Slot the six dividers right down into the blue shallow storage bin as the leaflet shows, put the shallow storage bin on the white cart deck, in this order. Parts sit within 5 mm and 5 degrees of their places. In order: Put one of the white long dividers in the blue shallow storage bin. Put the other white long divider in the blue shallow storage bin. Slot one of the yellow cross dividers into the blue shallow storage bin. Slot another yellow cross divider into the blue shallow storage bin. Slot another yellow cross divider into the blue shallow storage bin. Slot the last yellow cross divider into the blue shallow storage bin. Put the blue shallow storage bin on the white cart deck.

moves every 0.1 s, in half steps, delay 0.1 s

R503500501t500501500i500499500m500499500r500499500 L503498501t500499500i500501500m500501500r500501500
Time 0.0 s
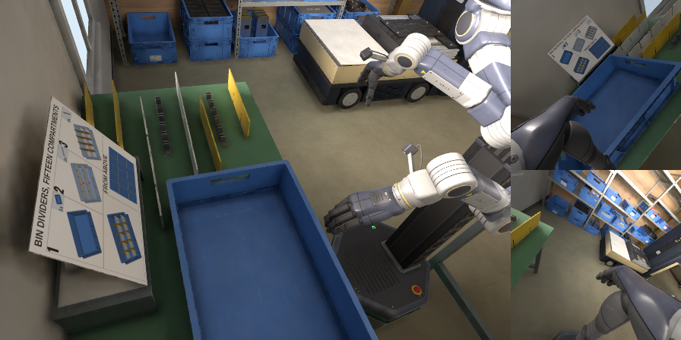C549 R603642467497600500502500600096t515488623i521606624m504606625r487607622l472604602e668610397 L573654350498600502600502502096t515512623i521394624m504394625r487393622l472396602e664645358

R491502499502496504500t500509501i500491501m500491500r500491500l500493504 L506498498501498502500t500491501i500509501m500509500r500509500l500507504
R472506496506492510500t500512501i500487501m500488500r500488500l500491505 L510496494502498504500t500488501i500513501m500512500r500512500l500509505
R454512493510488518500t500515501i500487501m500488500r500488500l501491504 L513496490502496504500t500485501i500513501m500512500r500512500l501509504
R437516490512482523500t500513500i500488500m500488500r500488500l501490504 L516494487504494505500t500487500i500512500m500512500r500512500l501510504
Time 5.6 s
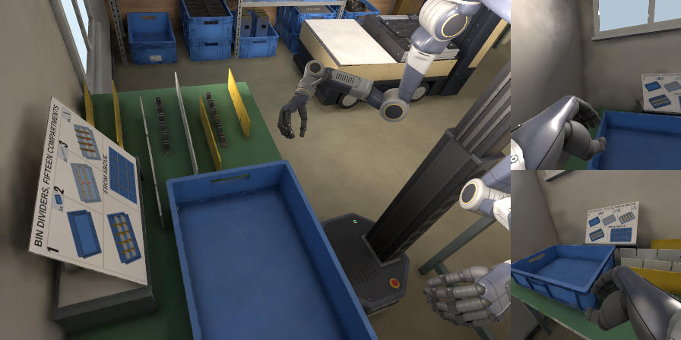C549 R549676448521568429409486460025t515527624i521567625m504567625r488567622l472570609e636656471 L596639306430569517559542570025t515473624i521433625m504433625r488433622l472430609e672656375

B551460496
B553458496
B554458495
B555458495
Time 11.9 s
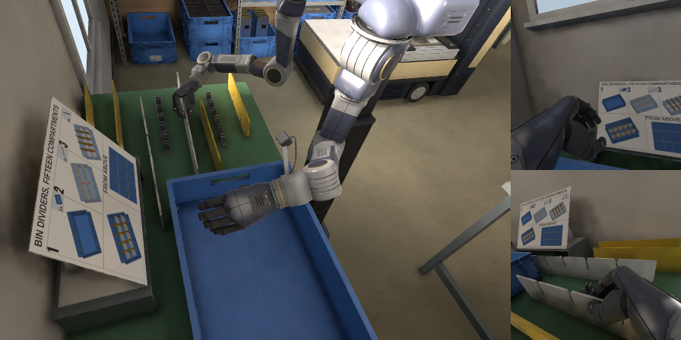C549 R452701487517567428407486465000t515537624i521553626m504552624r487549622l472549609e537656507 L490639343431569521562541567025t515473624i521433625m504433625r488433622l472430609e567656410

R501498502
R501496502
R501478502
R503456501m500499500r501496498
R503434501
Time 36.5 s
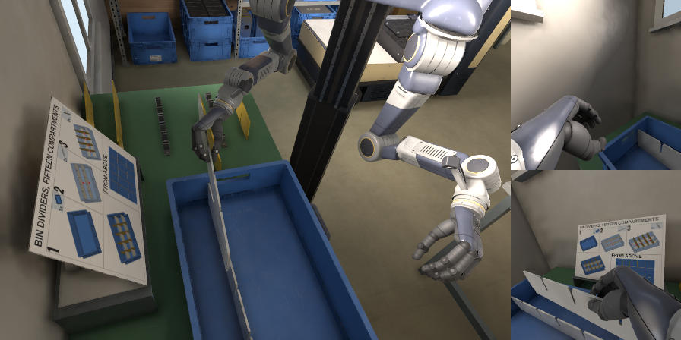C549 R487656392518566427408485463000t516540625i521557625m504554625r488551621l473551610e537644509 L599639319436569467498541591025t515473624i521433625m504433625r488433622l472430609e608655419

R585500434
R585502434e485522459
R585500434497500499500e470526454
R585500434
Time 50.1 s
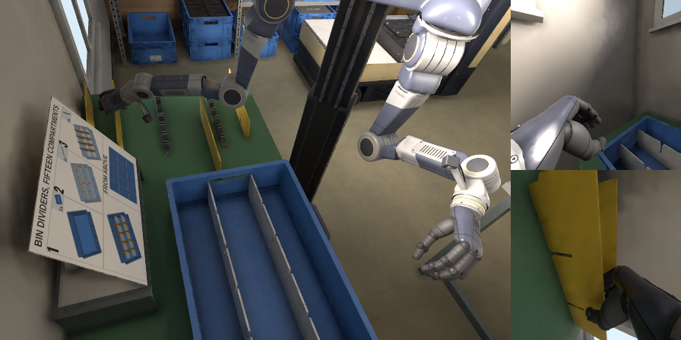C549 R386704491473570566413511452025t515527624i521567626m504567625r488567622l473569610e498652467 L599639319436569467498542591025t515473624i521433625m504433625r488433622l472430609e608655420

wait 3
Rt500505500i500494500m500495500r500494500l500495500
hold
Rt500505500i500493499m500495500r500494499l500494500
Rt500504500i500493499m500495500r500494499l500494500
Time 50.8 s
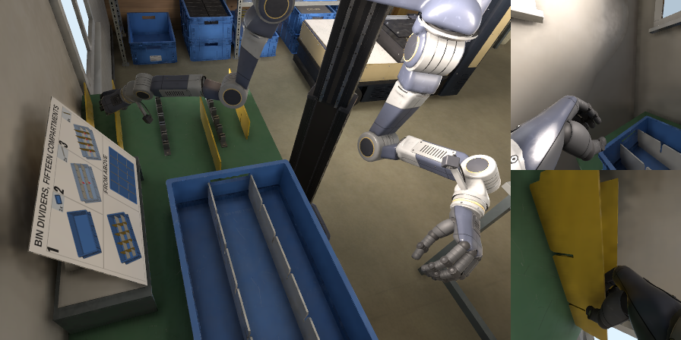C549 R386704491473570566413511452017t515530624i521563626m504563625r488563622l472566610e498652467 L599639319436569467498542591025t515473624i521433625m504433625r488433622l472430609e608655420

Rt500504500i500494500m500495500r500495500l500494500
Rt500504500i500496500m500495500r500496500l500494500
Rt500505500i500495500m500495500r500495500l500494500
Rt500505500i500495500m500495500r500495500l500495499
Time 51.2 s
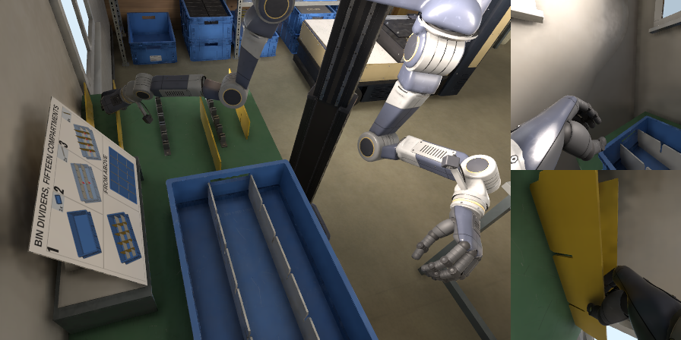C549 R386704491473570566413511452006t515535624i521556626m504557625r488556622l472558610e498652467 L599639319436569467498542591025t515473624i521433625m504433625r488433622l472430609e608655420

Rt500501500i500499500m500497500r500495500l500496499
Rt501506498i499496498m500500499r500496500l500497500
Rt501512496i499493497m500500499
Rt501515494i499491496m500499498
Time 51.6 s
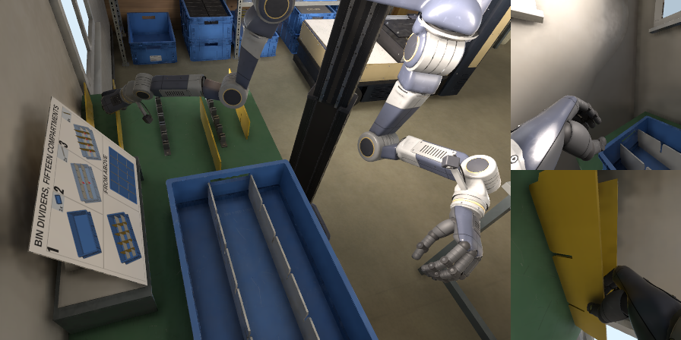C549 R386704491473570566413511452002t515536625i521555626m504553625r488550622l472553609e498652467 L599639319436569467498542591025t515473624i521433625m504433625r488433622l472430609e608655420

Rm500498499
Ri499489496m500497499r500498499l501498500
hold
Rt501513496
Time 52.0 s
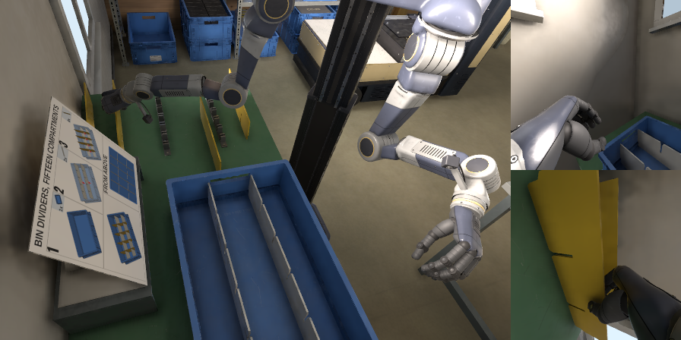C549 R386704491473570566413511452000t515539624i521555626m504553624r488550622l472551610e498652467 L599639319436569467498542591025t515473624i521433625m504433625r488433622l472430609e608655420

hold
R501486502
R501464502
R501440502
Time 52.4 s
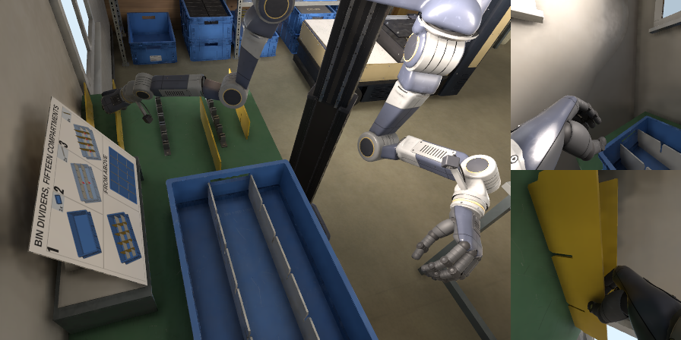C549 R386703491473570566413511452000t515538624i520554626m504552624r487549622l473550609e498652467 L599639319436569467498542591025t515473624i521433625m504433625r488433622l472430609e608655420

R502420499
R502408499
R503402501
R503402501
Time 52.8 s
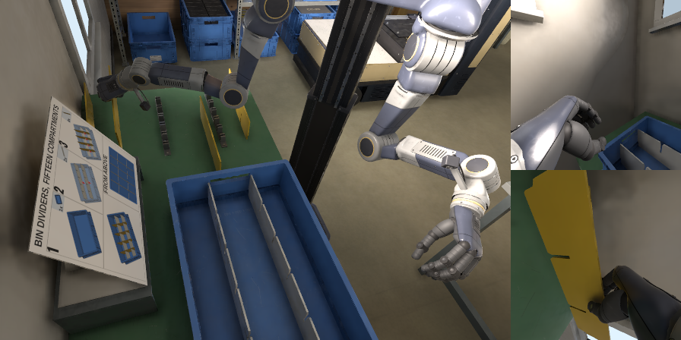C549 R386687491473570566413511452000t515538624i520555626m504552624r487549621l473550609e498653467 L599639319436569467498542591025t515473624i521433625m504433625r488433622l472430609e608655420

R505404496500498500500
R515408485500494500500
R533418469500490500500
R549438451500484500500
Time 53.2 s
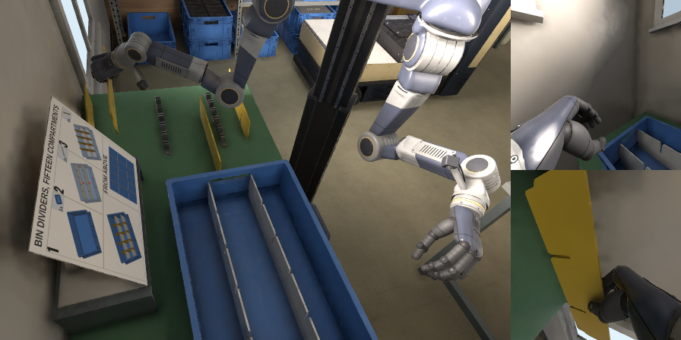C549 R387666490471570565414511450000t515538624i520555626m504552624r487549621l473550609e495652466 L599639319436569467498542591025t515473624i521433625m504433625r488433622l472430609e608655420

R562466437500480500500
R570486429500476500500
R574496428500476500500
R575502425500476500500
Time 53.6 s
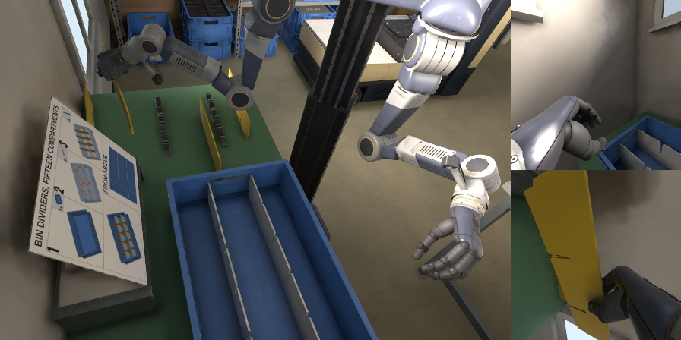C549 R399657476461570560422510438000t515538624i520555626m504552624r487549621l473550609e504654467 L599639319436569467498542591025t515473624i521433625m504433625r488433622l472430609e608655420

R575504425500474500500
R573504426500474500500
R573504426499474498500
R573502426499476498500
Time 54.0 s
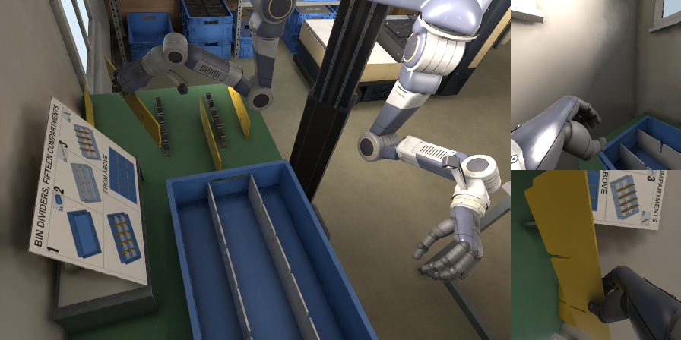C549 R415657459450569552436510424000t515538624i520555626m504552624r487549621l473550609e519656472 L599639319436569467498541591025t515473624i521433625m504433625r488433622l472430609e608655420

R573502426500476500500
R573502426500474500500
R573502426500474500500t500513495
R571504427497474499500
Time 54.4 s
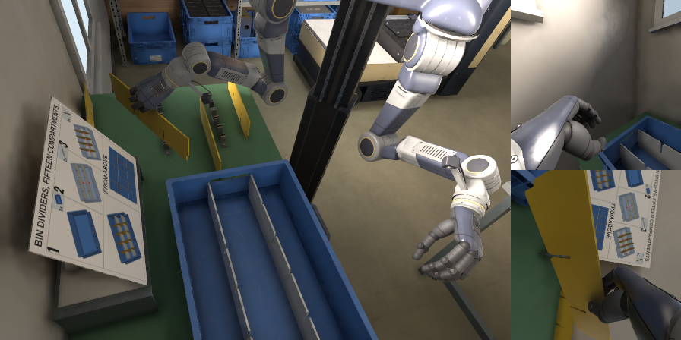C549 R431658442440569541452511413000t515538624i520554626m504552624r487549621l473550609e529654478 L599639319436569467498541591025t515473624i521433625m504433625r488433622l472430609e608655420

R571504427499476498500
R573502426500476500500
R573500426500474500500
R573500426500474500500
